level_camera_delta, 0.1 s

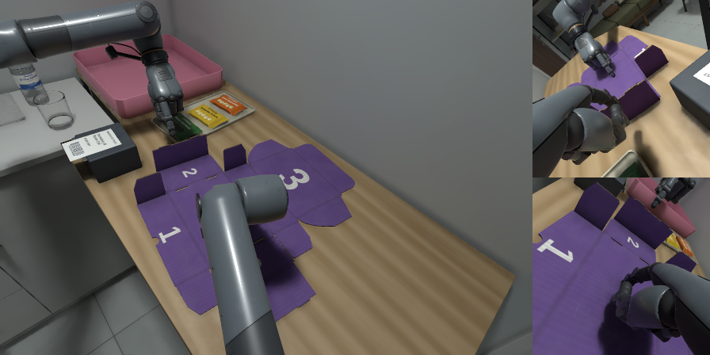R -40 539 386, 1 100 -1, -43 1 90, 0, tips 36 77 95, 30 111 121, 6 40 65, -13 38 59. L -230 463 669, 0 100 0, -59 0 81, 0, tips 35 -77 94, 29 -110 120, 6 -40 65, -13 -37 59. Base. Camera 551, 5 70 71, 100 -8 0

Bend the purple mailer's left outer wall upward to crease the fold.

R500509499495500498501t500500500i500499500m500500500r500500500 L500503502500500500500i500500501m500500500r500499500
